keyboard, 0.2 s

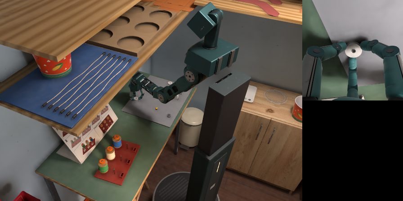R -104 1319 1530, -1 100 0, 35 1 -94, 33, tips 0 -23 153, 23 13 153, -22 12 153. Base. Camera 2223, 1 66 75, 100 -1 0

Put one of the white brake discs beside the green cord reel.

> x17 thumb 0 5 -3 index -7 -4 -3 middle 7 -3 -3
